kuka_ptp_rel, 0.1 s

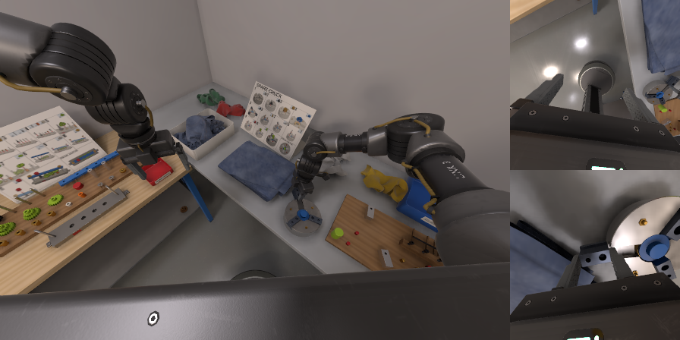R joints 78 27 -114 89 -60 -10 54, 501 -226 70, 0 0 -100, -99 -14 0, 52. L joints 129 32 -127 128 -59 17 -167, 431 238 369, 0 0 -100, 22 -97 0, 110. Torso joints 924. Base. Camera 124 -4 761, 60 -3 -80, -6 -100 0

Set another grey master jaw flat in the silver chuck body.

R: PTP_REL {A1 0.03, A2 -0.03, A3 0.03, A4 0.09, A5 -0.06, A6 -0.03, A7 0.11}
R: GRIP(41.7)
